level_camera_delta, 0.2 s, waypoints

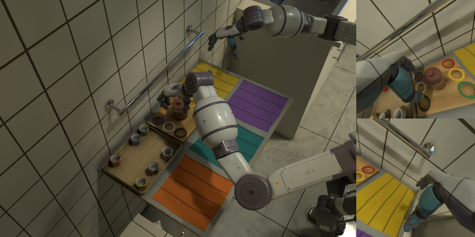R 197 1112 1317, 0 100 0, -85 0 52, 119, tips 21 -14 152, 30 130 154, 6 130 155. L -36 1134 979, 0 100 0, 89 0 -45, 64, tips 21 -16 153, 30 -100 155, 6 -100 154. Base. Camera 1278, -2 78 63, 100 2 0

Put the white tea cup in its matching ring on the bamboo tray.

R500500500500500500500 L487506438500499500501t500500500i500500500m500500500 B500500500
